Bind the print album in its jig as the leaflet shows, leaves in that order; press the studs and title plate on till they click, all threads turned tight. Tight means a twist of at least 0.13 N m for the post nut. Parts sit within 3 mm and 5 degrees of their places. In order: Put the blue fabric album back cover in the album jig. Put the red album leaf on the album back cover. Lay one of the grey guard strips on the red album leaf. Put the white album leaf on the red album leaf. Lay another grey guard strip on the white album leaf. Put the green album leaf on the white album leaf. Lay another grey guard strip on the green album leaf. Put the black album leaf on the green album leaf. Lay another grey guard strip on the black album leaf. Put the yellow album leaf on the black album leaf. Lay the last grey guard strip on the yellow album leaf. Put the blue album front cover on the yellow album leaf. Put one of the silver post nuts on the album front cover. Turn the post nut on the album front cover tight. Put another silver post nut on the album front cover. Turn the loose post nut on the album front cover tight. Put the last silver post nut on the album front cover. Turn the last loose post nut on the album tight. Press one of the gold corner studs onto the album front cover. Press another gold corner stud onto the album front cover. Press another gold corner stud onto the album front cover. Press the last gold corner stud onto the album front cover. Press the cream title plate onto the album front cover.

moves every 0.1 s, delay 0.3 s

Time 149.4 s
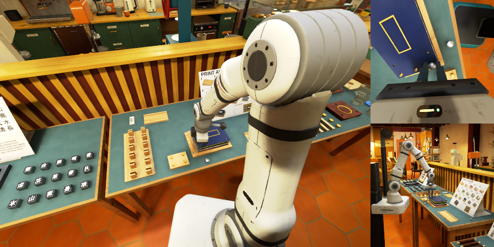C549 R520657348500600499490499401019e535525295 E509549

R500500500500559500500
R500500500500560500500
R500500500500560500500
R500500500500559500500
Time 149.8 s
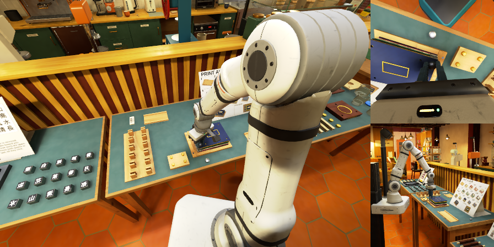C549 R520658349500600499416500446019e535525295 E509549

R500500500500559500500
R499500500500559500500
R499500500500559500500
R500500500500559500500
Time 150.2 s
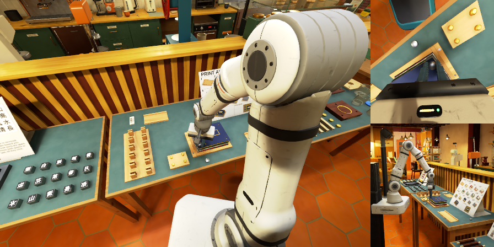C549 R520658349500600499405500532019e535525295 E509549

R500500500500559500500
R500500500500559500500
R500500500500559500500
R500500500500559500500
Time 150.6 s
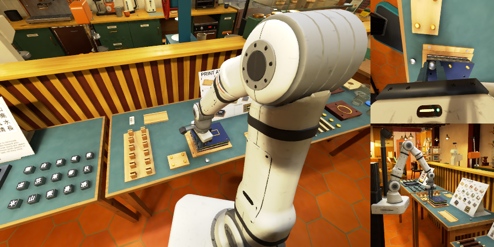C549 R520658349500600499466501594019e535525295 E509549

R500500500500560500500
R500500500500556500500
R500500500500534500500
R500500500500512500500
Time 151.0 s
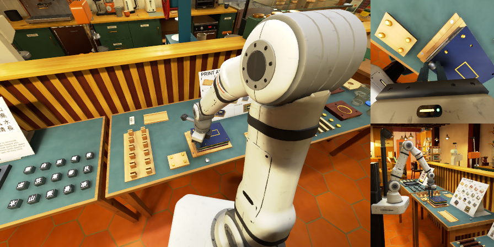C549 R520658348500600499552501586019e535525295 E509549

hold
hold
R500500500500500500510
R500500500500500500507
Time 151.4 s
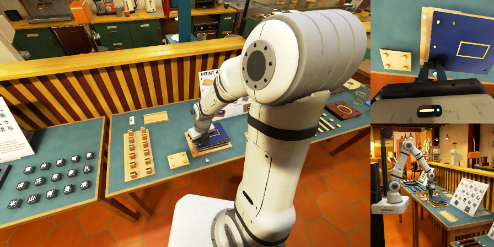C549 R520658348500600499588500547019e535525295 E509549

hold
hold
R500499500500495500500
R500499500500475500500
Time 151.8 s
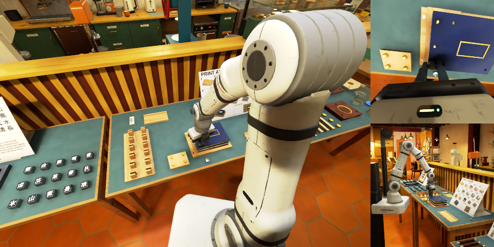C549 R520658348500600499588500547026e535525295 E509549

R500500500500453500500
R500500500500443500500
R500500500500441500500
R500499500500441500500
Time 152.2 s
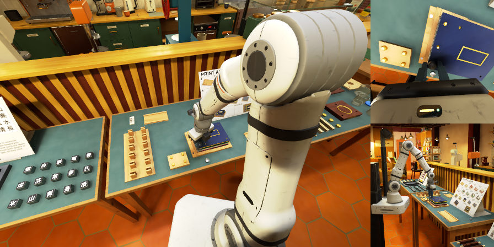C549 R520658349500600499573500568026e535525295 E509549

R500499500500441500500
R500500500500441500500
R500500500500441500500
R500500500500441500500
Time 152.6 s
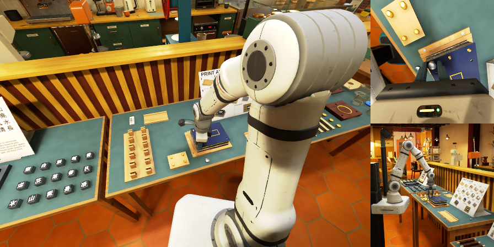C549 R520657349501600499493501600026e535525295 E509549

R500500500500441500500
R500500500500440500500
R500499500500440500500
R500499500500441500500
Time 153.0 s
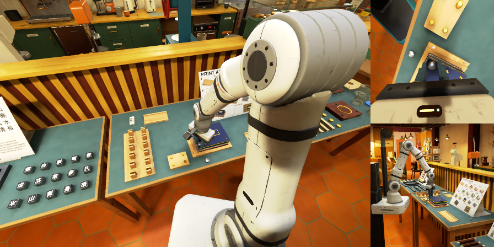C549 R520658349500600500418500557026e535525295 E509549

R500500500500441500500
R500500500500441499500
R500500500500441499500
R500500499500441500500
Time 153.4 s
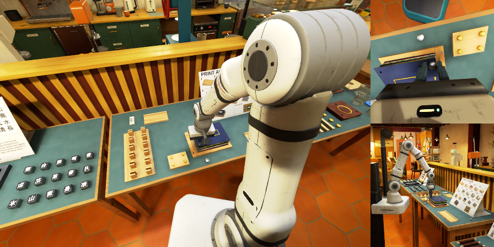C549 R520657349500600500404500471026e535525294 E509549

R500500500500441500500
R500499500500441500500
R500500500500441500500
R501500500500441500500
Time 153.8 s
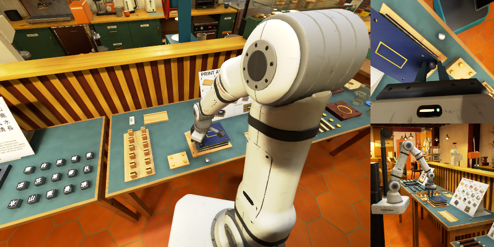C549 R520658348500600499463499407026e535525295 E509549

R500500500500441500500
R500499500500441500500
R500500500500441500500
R500500500500441500500
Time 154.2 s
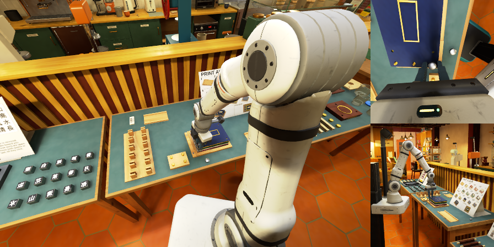C549 R520657348500600499550499413026e535525295 E509549

R500500500500445500474
R500500499500466500500
R500500499500488500500
hold
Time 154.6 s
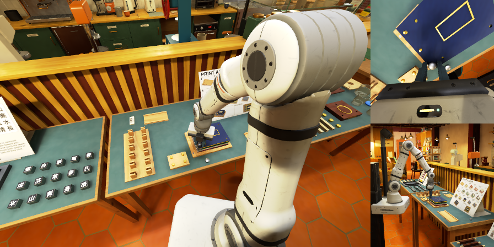C549 R520657349500600499599500484026e535525295 E509549

hold
hold
R500499500500504500500
R500499500500525500500
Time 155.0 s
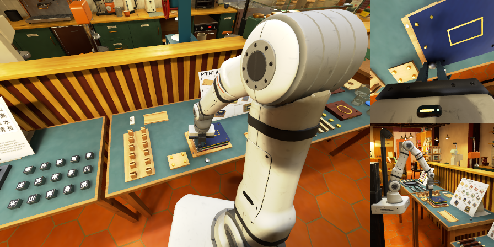C549 R520658348500600499600500504020e535525295 E509549

R500499500500547500500
R500499500500557500500
R500499500500559500500
R500499500500559500500
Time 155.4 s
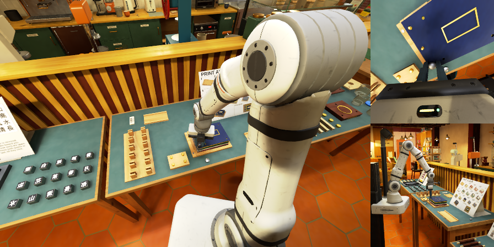C549 R520657348500600499598500478020e535525295 E509549

R500499500500559500500
R500499500500559500500
R500499500500559500500
R500499500500559500500
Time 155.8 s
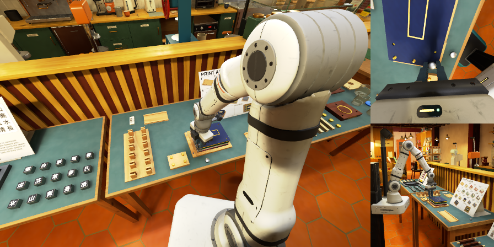C549 R520658348500600499544499410020e535525295 E509549

R500499500500559500500
R500499500500559500500
R500499500500560500500
R500499500500560500500
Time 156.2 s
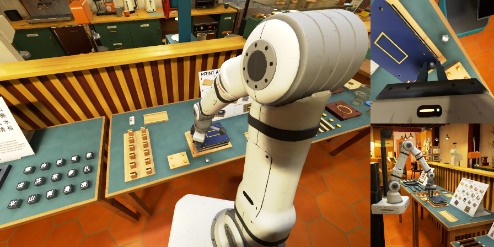C549 R520658348500600499458499409020e535525295 E509549

R500499500500559500500
R500499500500559500500
R500499500500559500500
R500499499500559500500
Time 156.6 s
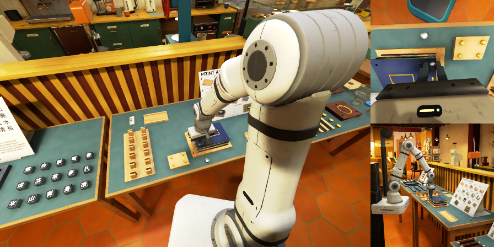C549 R520658349500600500403500477020e535525295 E509549

R500499499500559500500
R500499500500559500500
R500499500500559500500
R500499500500559500500
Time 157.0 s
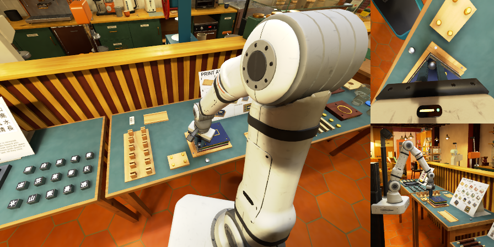C549 R520658348500600500421501561020e535525295 E509549

R500499500500560500500
R500500500500560500500
R500500500500559500500
R500499500500559500500
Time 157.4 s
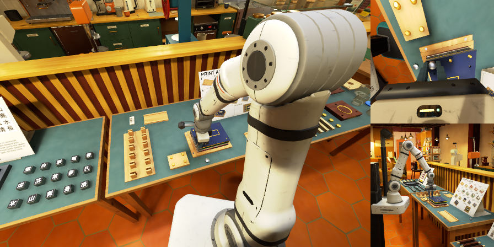C549 R520658349501600499498501600020e535525295 E509549

R500499500500555500500
R500499500500534500500
R500499500500512500500
hold
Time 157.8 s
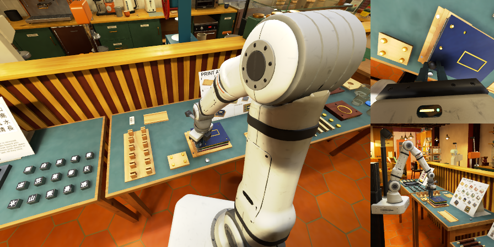C549 R520658348501600499577500564020e534525295 E509549

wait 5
R501498500
hold
hold
R500499500
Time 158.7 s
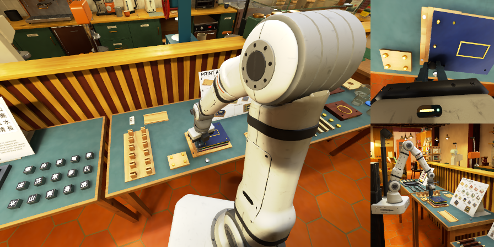C549 R520658348500600499588500547020e534525295 E509549

R500499500500500500510
R500499500500500500506
hold
hold
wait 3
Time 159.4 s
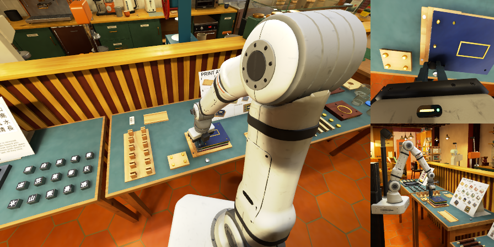C549 R520658348500600499588500547020e535525295 E509549

hold
R500500500500487500500
R500500500500463500500
R500500500500446500500
R500499500500442500500
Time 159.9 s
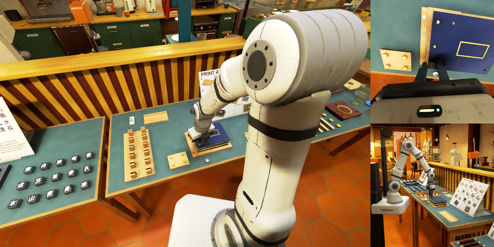C549 R520657348500600499588500547026e535525295 E509549

R500499500500441500500
R500500500500441500500
R500500500500441500500
R500500499500441500500
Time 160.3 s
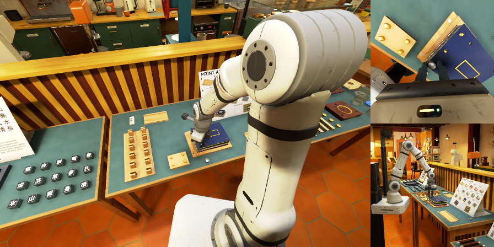C549 R520657349501600499537501593026e535525295 E509549

R500499499500441500500
R500499500500441500500
R500500501500441500500
R500500500500441500500
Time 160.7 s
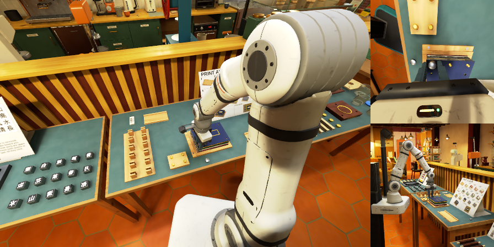C549 R520657348501600500450501587026e535525294 E509549

R500500500500440500500
R500499500500440500500
R500500500500441500500
R500500500500441500500
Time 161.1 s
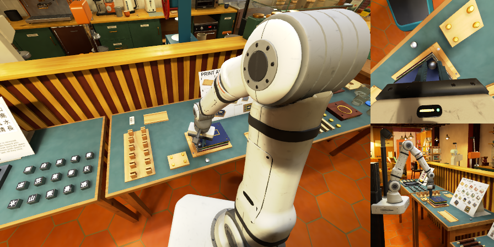C549 R520657348500600500401500516026e535524294 E509549

R500500500500441499500
R500500500500441499500
R500500500500441500500
R500499500500441500500
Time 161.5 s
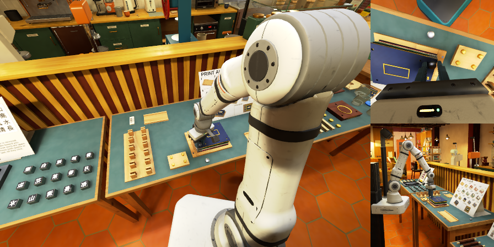C549 R520657348500600499427499432026e535524294 E509549

R500499500500441500500
R500500499500441500500
R501500500500441500500
R501500500500441500500
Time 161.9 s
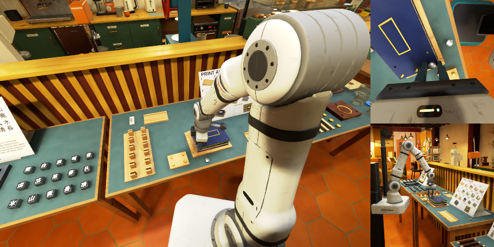C549 R520657349500600499507499400026e535525294 E509549

R500500500500441500500
R500500500500441500500
R500500500500454500474
R500500500500478500500
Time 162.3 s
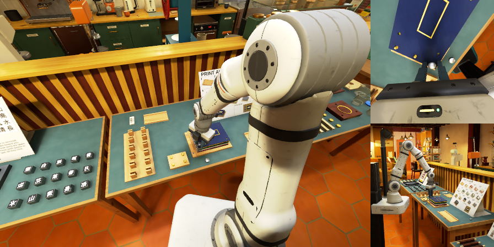C549 R520657349500600499582499443026e535525294 E509549

hold
hold
hold
hold
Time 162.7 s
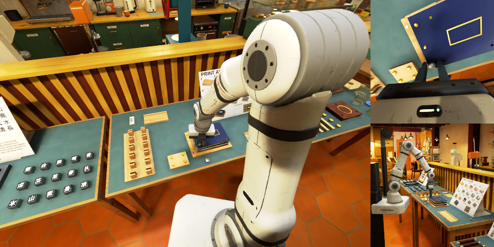C549 R520657349500600499600500504023e535525295 E509549

R500499500500513500500
R500499500500537500500
R500500500500554500500
R500499500500559500500
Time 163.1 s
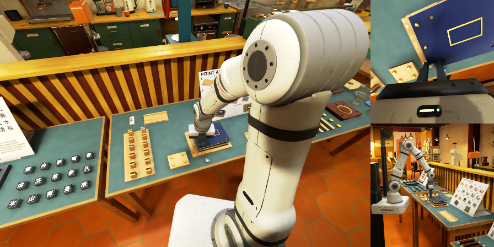C549 R520657349500600499600500504019e535525295 E509549

R500499500500559500500
R500500500500559500500
R500500500500559500500
R500500500500559500500
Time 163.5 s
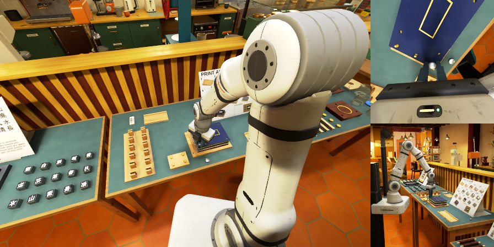C549 R520657348500600499571499430019e535525295 E509549

R500500500500559500500
R500500500500559500500
R500500500500559500500
R500499500500559500500
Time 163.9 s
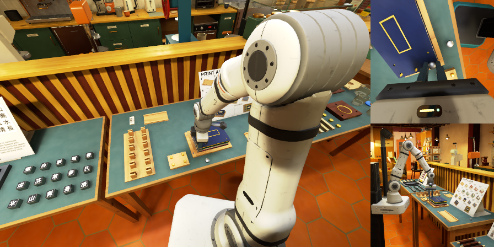C549 R520657349500600499490499401019e535525295 E509549

R500499500500559500500
R500500500500559500500
R500500500500559500500
R500500500500559500500
